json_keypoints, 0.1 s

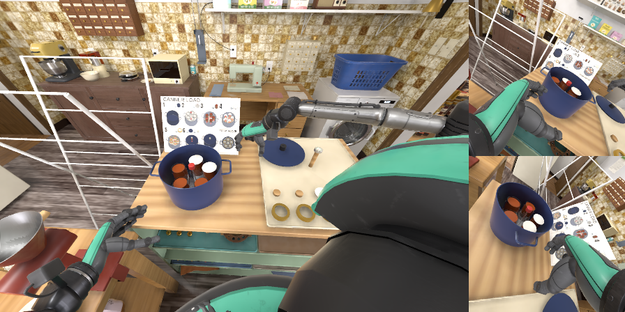R 434 -335 202, 5 -5 -100, 84 54 1, 72, tips 15 3 124, 24 90 125, 6 90 125, -10 40 66, -22 39 59. L 355 57 174, 12 -87 -47, -99 -14 -1, 90, tips 15 6 124, 21 -99 126, 4 -100 125, -12 -100 122, -28 -100 105. Base. Head -32 42. Camera 77 -44 598, 62 -39 -68, -52 -85 1
{"right": {"points": [428.3, -329.0, 321.9, 395.2, -360.3, 201.8, 472.5, -310.5, 202.7], "thumb": [14.9, 3.1, 124.3], "index": [23.7, 90.3, 125.3], "middle": [6.1, 89.8, 124.9], "ring": [-10.2, 40.2, 65.8], "little": [-21.7, 39.4, 59.2]}, "left": {"points": [340.5, 162.0, 230.4, 300.9, 49.7, 173.3, 410.0, 64.7, 174.4], "thumb": [15.2, 5.9, 124.0], "index": [21.0, -99.0, 125.6], "middle": [4.1, -99.5, 125.3], "ring": [-12.4, -100.0, 121.6], "little": [-28.0, -99.6, 104.8]}, "base": [0.0, 0.0, 0.000], "head": [-0.550, 0.739]}

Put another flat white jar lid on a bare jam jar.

{"right": {"points": [381.4, -381.1, 321.8, 342.0, -403.8, 201.5, 427.3, -368.9, 202.3], "thumb": [14.9, 2.8, 124.3], "index": [23.7, 90.1, 125.3], "middle": [6.1, 90.0, 124.9], "ring": [-10.3, 40.2, 65.4], "little": [-21.0, 39.5, 58.7]}, "left": {"points": [340.5, 162.1, 230.3, 301.0, 49.8, 173.2, 410.1, 64.9, 174.3], "thumb": [15.4, 5.9, 124.0], "index": [21.0, -99.2, 125.6], "middle": [4.0, -99.7, 125.2], "ring": [-12.5, -99.8, 121.6], "little": [-28.1, -99.3, 104.4]}, "base": [-0.1, -0.1, 0.000]}
